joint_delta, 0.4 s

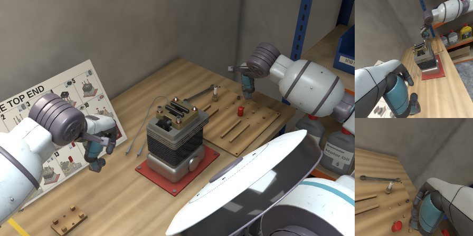R joints 37 76 13 106 48 -86 55, 651 -688 889, 0 -1 -100, 69 -72 1, 1, tips 24 42 133, 27 72 135, 8 55 81. L joints 133 39 -76 119 91 -69 23, 617 -43 1047, 1 0 -100, -49 87 0, 12, tips 24 -35 134, 26 -81 136, 9 -54 93. Torso joints 288. Base. Camera -30 322 1786, 55 -53 -65, -70 -71 -1

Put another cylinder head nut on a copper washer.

R529521508549601527381499t501502499i500497499m500500500 Lt500501500i500500500m500500500 B500500500
